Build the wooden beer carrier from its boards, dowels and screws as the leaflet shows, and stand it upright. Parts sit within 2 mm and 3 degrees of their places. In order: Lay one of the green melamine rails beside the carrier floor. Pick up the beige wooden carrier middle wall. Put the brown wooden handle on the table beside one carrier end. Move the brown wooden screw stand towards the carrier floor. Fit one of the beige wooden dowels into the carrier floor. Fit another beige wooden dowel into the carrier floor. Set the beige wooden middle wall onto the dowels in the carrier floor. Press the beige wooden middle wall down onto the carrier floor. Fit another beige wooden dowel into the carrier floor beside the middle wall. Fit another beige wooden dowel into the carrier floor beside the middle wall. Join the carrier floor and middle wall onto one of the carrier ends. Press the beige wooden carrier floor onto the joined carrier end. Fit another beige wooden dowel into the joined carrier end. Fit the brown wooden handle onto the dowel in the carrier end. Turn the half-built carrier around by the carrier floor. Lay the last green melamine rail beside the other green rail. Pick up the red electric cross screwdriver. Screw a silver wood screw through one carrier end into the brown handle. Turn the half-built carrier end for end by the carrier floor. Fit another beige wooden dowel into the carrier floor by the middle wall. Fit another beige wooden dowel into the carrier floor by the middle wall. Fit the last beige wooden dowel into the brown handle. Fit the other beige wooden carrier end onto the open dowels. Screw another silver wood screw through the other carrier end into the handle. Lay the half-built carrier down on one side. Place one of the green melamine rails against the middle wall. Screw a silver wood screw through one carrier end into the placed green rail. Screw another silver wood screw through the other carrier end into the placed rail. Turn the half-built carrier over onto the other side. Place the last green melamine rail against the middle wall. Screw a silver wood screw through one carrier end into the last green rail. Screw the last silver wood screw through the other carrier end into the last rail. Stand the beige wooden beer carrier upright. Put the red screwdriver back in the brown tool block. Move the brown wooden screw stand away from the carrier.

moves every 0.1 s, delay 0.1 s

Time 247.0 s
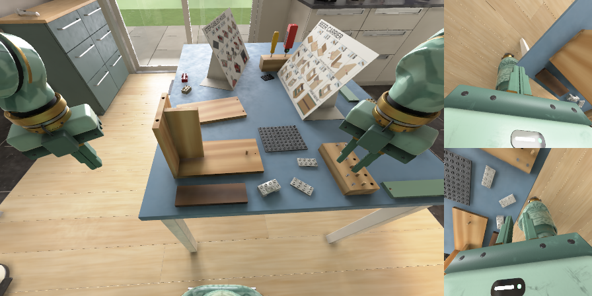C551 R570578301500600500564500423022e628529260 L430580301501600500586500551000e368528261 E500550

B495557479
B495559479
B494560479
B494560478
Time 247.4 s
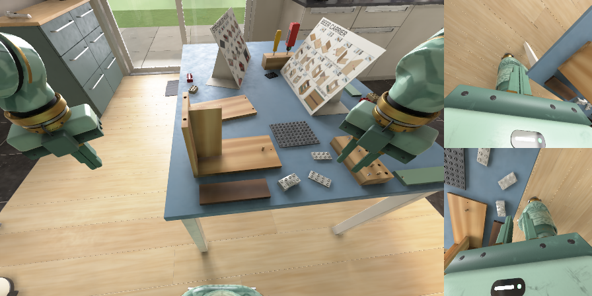C551 R570578301500600500564500423022e628529259 L430580301501600500586500551000e368528261 E500550

B494559479
B495556480
B495552481
B495547483
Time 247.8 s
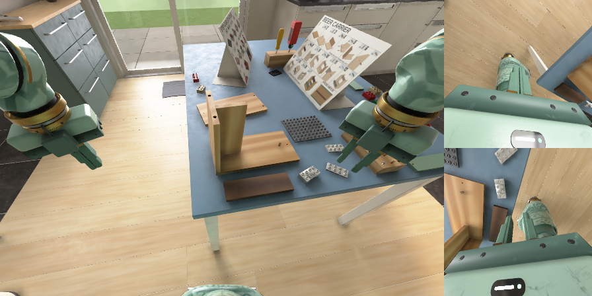C551 R570578301500600500564500423022e631529261 L431580301501600500586500551000e371528261 E500550

B496541486
B497534488
B497527490
B498519493
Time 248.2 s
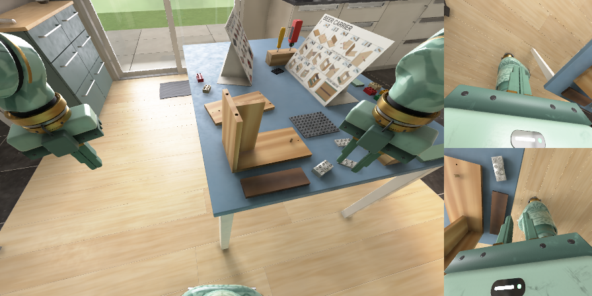C551 R570578301501600500563500423022e630529260 L431580301501600500586499551000e370528261 E500550

B499510496
hold
hold
hold
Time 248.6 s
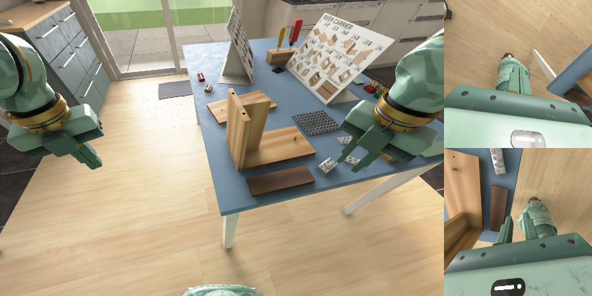C551 R570578301500600500563500423022e630529261 L430580301501600499586500551000e371528260 E500550

hold
R497504502499502504540
R495510505498505508540
R493515508497507512540
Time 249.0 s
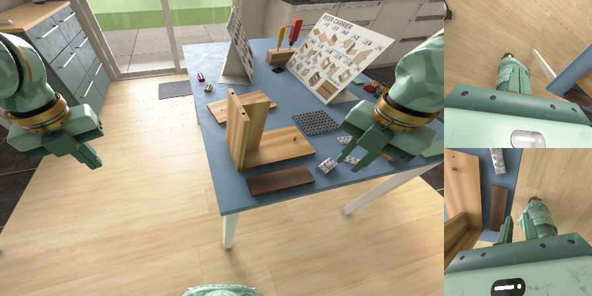C551 R570579301498600500563501422034e631529261 L431580301501600500586500551000e371528260 E500550

R491518509496509514524
R490519510495509516500
R490519510494509516500
R489518511493509516500
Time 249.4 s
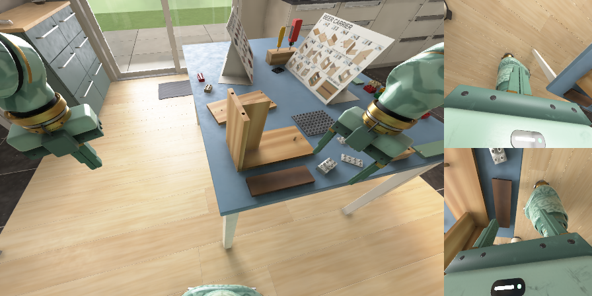C551 R566586305479598495552507415086e632535259 L430580301501600500586500551000e371528260 E500550

R489518511493509516500
R490518510493509515500
R490518510493509515500
R490517511492509515500
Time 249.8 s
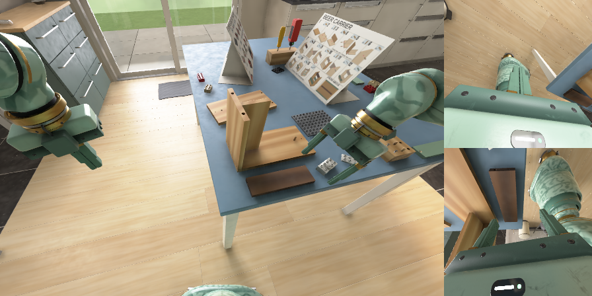C551 R561595310454588488537507407086e631542260 L430580301501600500586500551000e371528260 E500550

R490518510491508515500
R487521509491507514500
R483523506492506513500
R481522502496504508500
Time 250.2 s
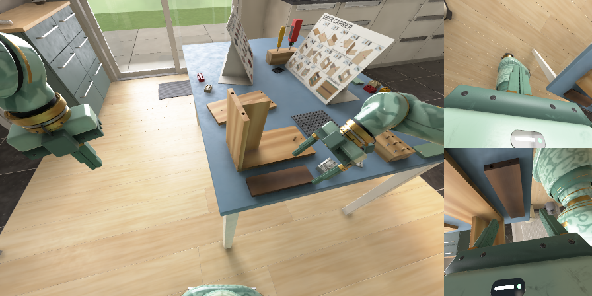C551 R556603315435575484526501403086e629549264 L430580301501600500586500551000e371528260 E500550

R482520498499502503500
R488511497
R495504498
hold
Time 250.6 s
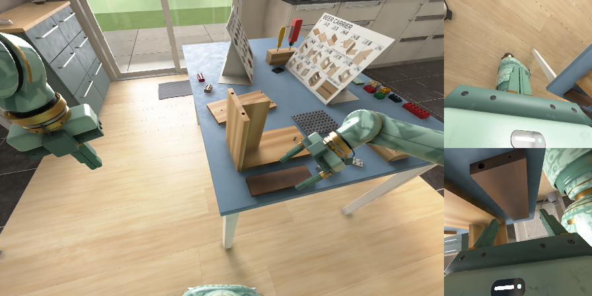C551 R550610314431571483523500403086e627552265 L430580301501600500586500551000e371528260 E500550

hold
R493505499
R486512499
R485514497
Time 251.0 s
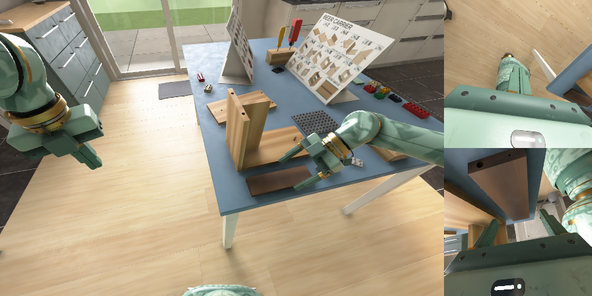C551 R548611314431571484523500403086e626554267 L430580301501600500586500551000e371528260 E500550

R487513497
R488511497
R490510497e496503505
R494506498e498500503
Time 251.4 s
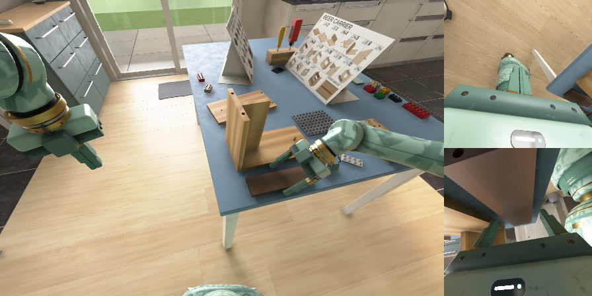C551 R542617313431571484523500403086e624556269 L430580301501600500586500551000e371528260 E500550

R498502499
hold
hold
R500499500500500500460
R500499500500500500460
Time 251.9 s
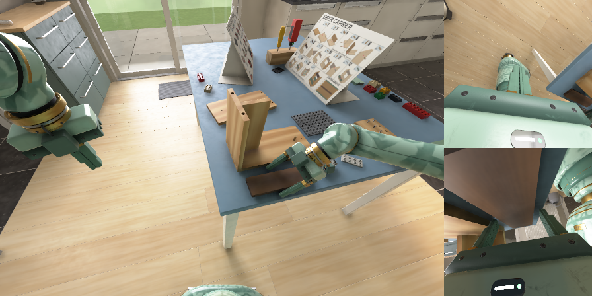C551 R541618313431571484523500403086e624556270 L430580301501600500586500551000e371528260 E500550

R500499499500500501460
R500500499500500500460
R500500499500500500490
R500500500500500500490
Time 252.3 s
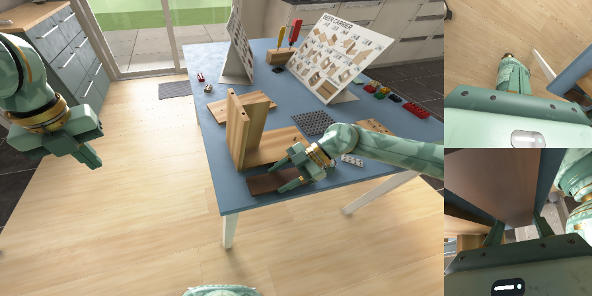C551 R541618313431571483523500403059e624556270 L430580301501600500586500551000e371528260 E500550

R500500500500500500490
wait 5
R500487500501500500500
R501475501502500500500
R503470504507498499500
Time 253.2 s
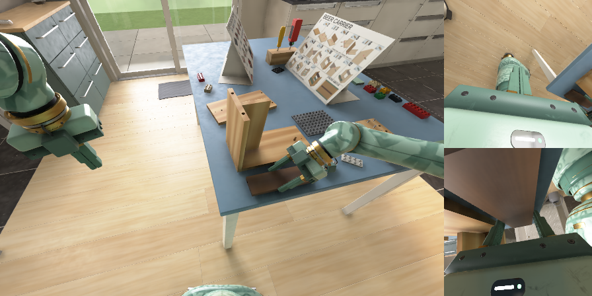C551 R541615313431571484523501403059e624555269 L430580301501600499586500551000e371528260 E500550

R505473507512495499500
R507479510515493499500
R508486511516493498500
R509490511517493497500
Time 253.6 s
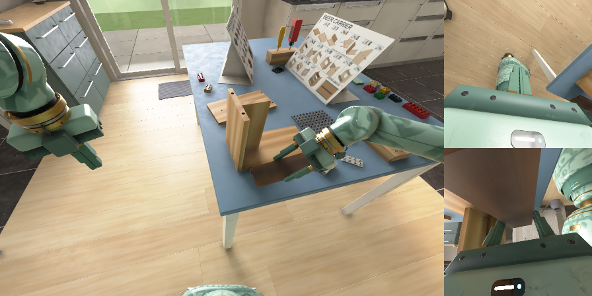C551 R544605317434575494531520407059e627550266 L430580301501600499586500551000e371528260 E500550

R508490511517492497500
R508490512517492496500
R508491511517492496500
R509491511517492496500
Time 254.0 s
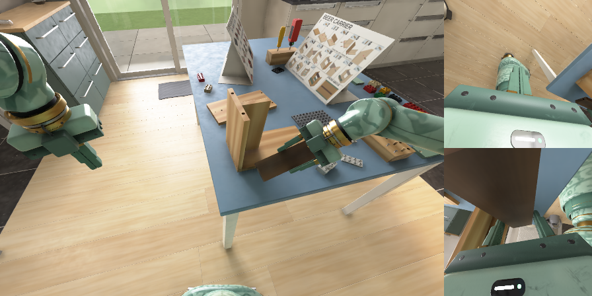C551 R548601322438578506543540419059e629548264 L430580301501600499586500551000e371528260 E500550

R509490512516493495500
R509490512516493494500
R509490511516492493500
R509490512515491493500
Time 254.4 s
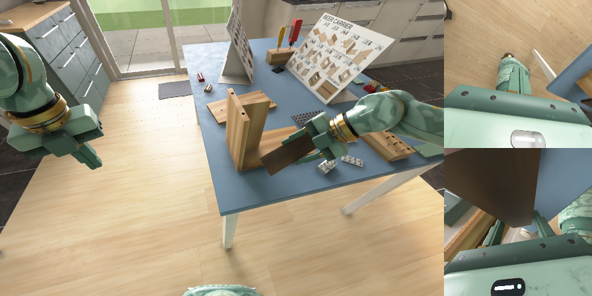C551 R551598326443580516554552433059e630546263 L430580301501600499586500551000e371528260 E500550

R509491512515492493500
R509491512515492493500
R509490512515492492500
R510491513515492491500
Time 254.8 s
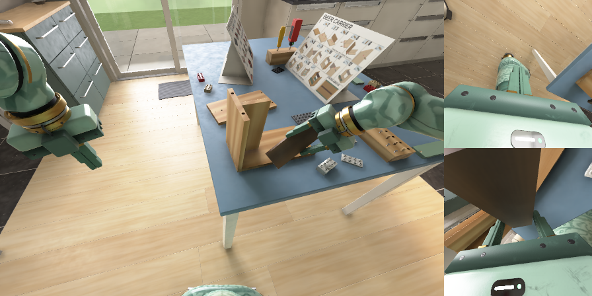C551 R555594332448581528566558453059e630544262 L430580301501600499586500551000e371528260 E500550

R510491513514492491500e501492499
R510491513514492490500
R510490513514492490500
R509491512513492490500
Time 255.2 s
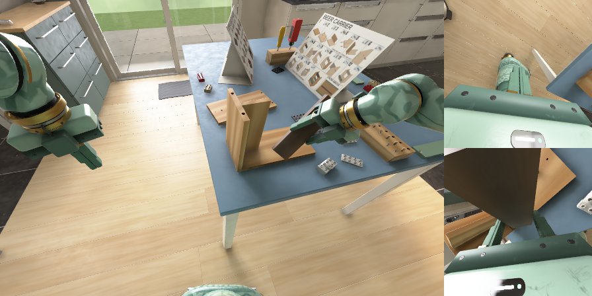C551 R559590338457581540580555477059e631541261 L430580301501600500586500551000e371528260 E500550

R510490513513492489500
R510490513513492488500
R510490513512492488500
R510490513512492488500
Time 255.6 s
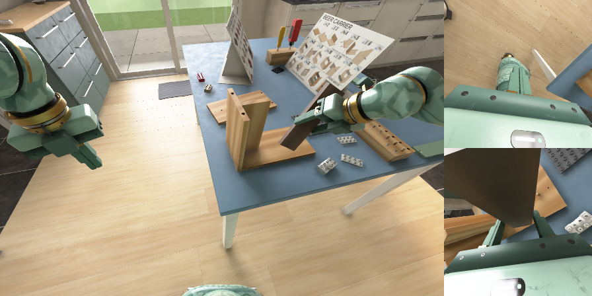C551 R563586343464579549589545494059e631540261 L430580301501600499586500551000e371528260 E500550

R510490514512492488500
R511489514512493487500
R511489513511493487500
R510489513510493487500
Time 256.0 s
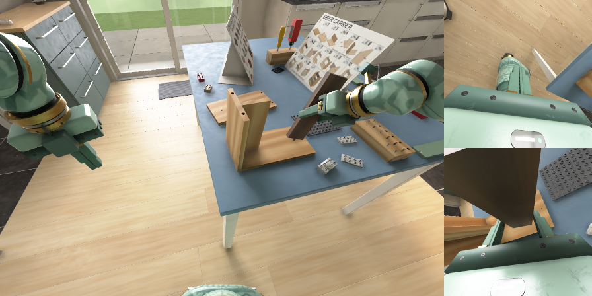C551 R568583349472576559596527511059e631539262 L430580301501600500586500551000e371528260 E500550

R510490514510493486500
R510497513510494486500
R509506511508495488500
R506516506505497493500
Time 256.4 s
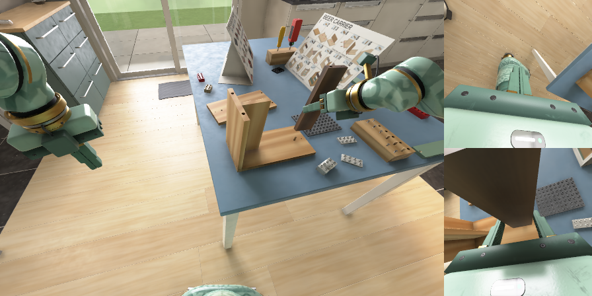C551 R572581356481571567597503523059e630538263 L430580301501600500586500551000e371528260 E500550

R502522502
R500515499
R500505499500500500500
hold
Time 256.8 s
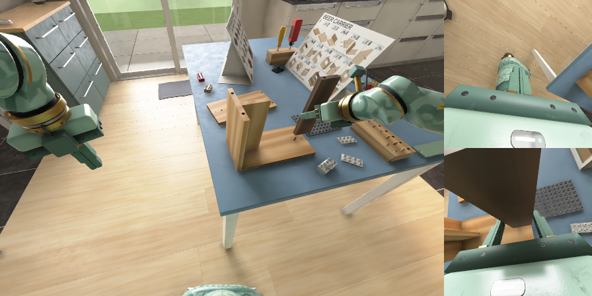C551 R573587356482571569597501524059e630541264 L430580301501600499586500551000e371528260 E500550

hold
R500502499
R499505499501499500500
R499507499
R500507498501500500500
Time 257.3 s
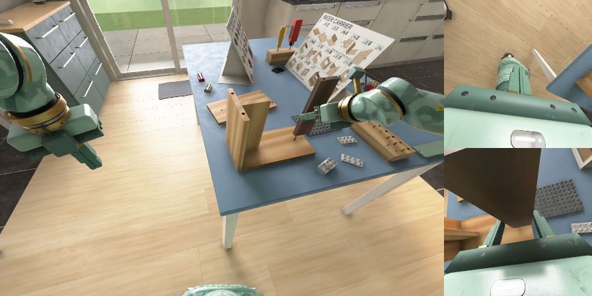C551 R573589356482570569597500525059e630541264 L430580301501600500586500551000e371528260 E500550

R500507499501500500500
R500507499
R500507499
R500507499
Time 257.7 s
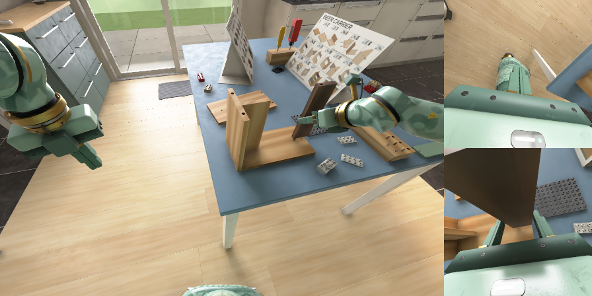C551 R573592356482570569597500525059e630542263 L430580301501600500586500551000e371528260 E500550

R500508499
R500509500
hold
R500507499
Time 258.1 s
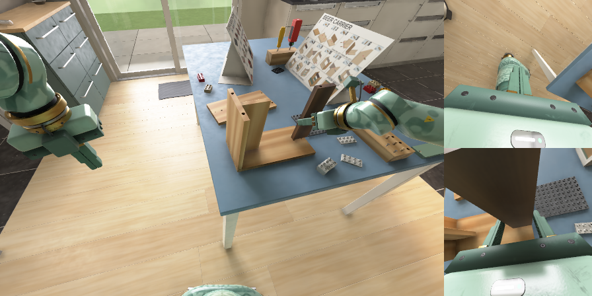C551 R573593356481569570597500525059e630543264 L430580301501600500586500551000e371528261 E500550

hold
hold
R500507499499500499526
hold
hold
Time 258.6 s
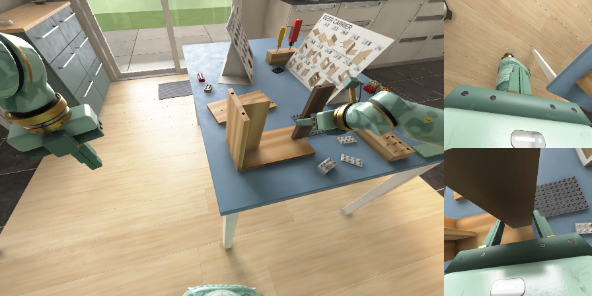C551 R573595356482569570597500525085e629544264 L430580301501600499586500551000e371528260 E500550

hold
R501494494
R503487487
R505480481
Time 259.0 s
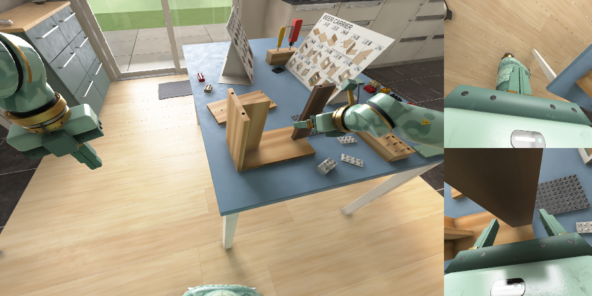C551 R573595355482569570597500525085e630543263 L430580301501600500586500551000e371528260 E500550

R506477477
R506477476
R506478476
R506475478498501501500
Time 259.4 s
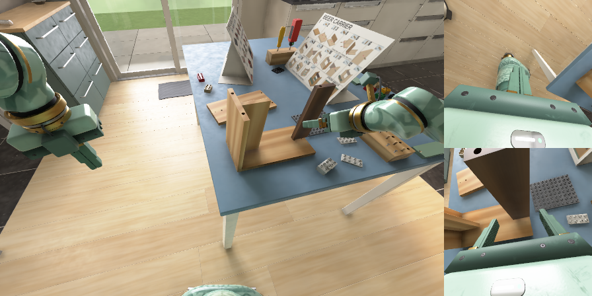C551 R575586346482569570597500525085e634540255 L430580301501600499586500551000e371528260 E500550

R505473480495504503500
R502475488492507505500
R499480500489509506500
R497484508487511506500e491487524
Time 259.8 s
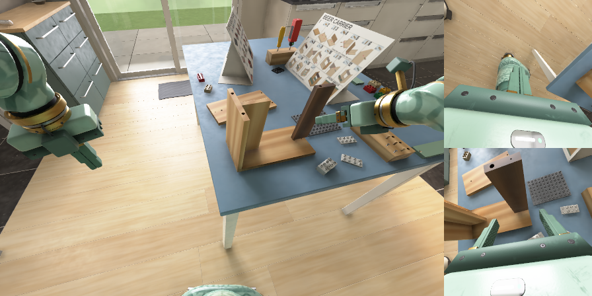C551 R577574339483574565598506518085e635537251 L430580301501600500586500551000e371528261 E500550

R496486510486512506500
R496485509486513505500
R496485509487513505500
R496485509487513505500
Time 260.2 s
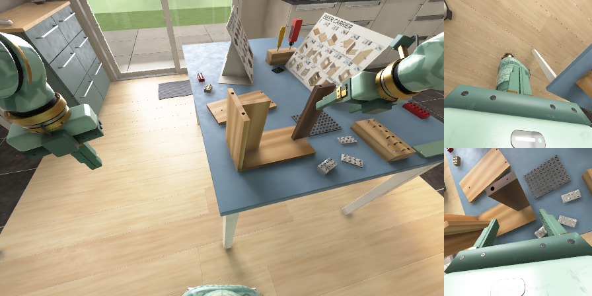C551 R575568343487585552599516498085e630531262 L430580301501600500586500551000e371528260 E500550

R496485509487513504500
R496485509488513503500
R496485509488514503500
R496485509488514502500
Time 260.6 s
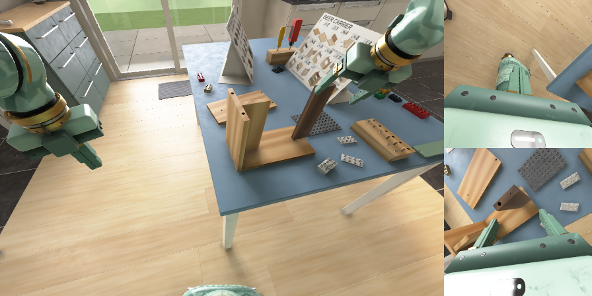C551 R574563346490591539596520479085e625527269 L430580301501600500586500551000e371528260 E500550

R497485509488514501500
R496485509488515501500
R496484508489515501500
R496484508489515500500
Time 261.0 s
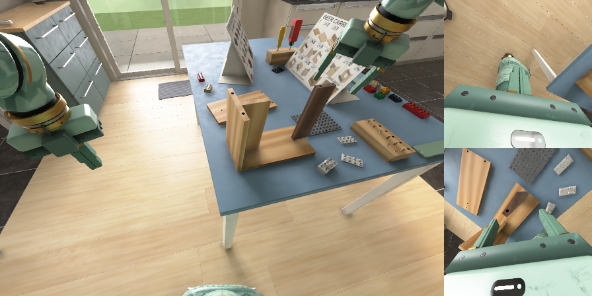C551 R572556351494597522587516453085e613518281 L430580301501600500586500551000e371528260 E500550

R497484508489515499500
R497487509489515498500
R496492509489514498500
R497502506492511498500
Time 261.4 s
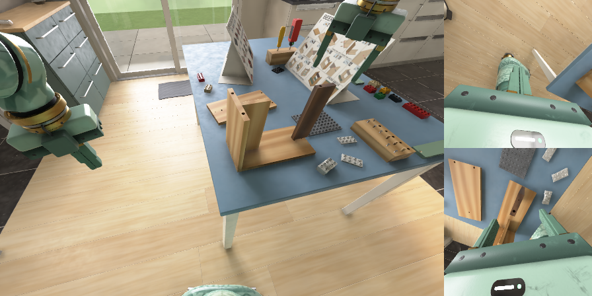C551 R571551354498600508576507436085e604513286 L430580301501600500586500551000e371528260 E500550

R498515503496506499500
R500519500
R501511499
hold
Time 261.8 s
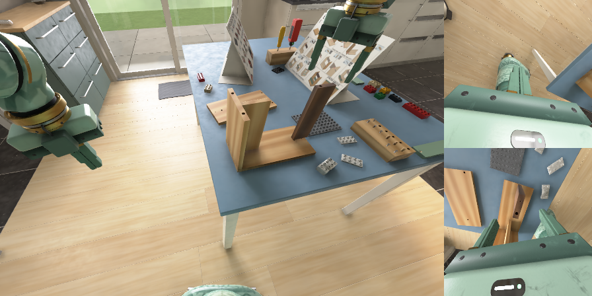C551 R570556356500600500569500428085e598514290 L430580301501600499586500551000e371528260 E500550

hold
hold
R500499500500500500460
R500499500500500500460
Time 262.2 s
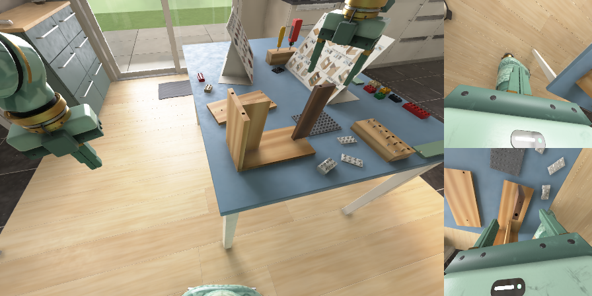C551 R570556356500600500569500428085e598514290 L430580301501600500586500551000e371528260 E500550

R500499499500500499460
R500500499500500500460
R500500499500500500467
hold
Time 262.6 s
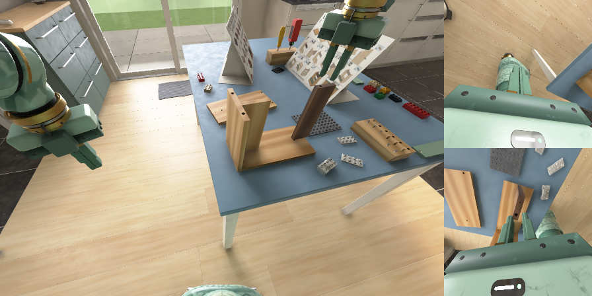C551 R570556356500600500569500428000e598514290 L430580301501600500586500551000e371528260 E500550

R500502500
R499507500
R499512501
R499513501
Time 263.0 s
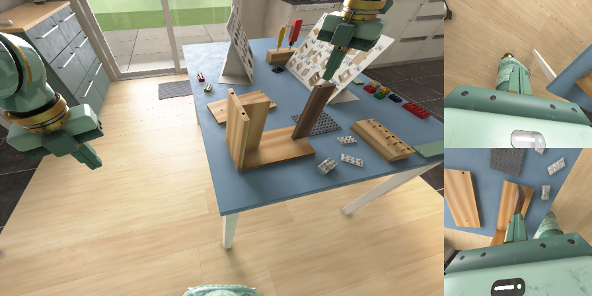C551 R570558356500600500569500428000e599516291 L430580301501600500586500551000e371528260 E500550

R499512500
R499512499
R500513499
R501515499
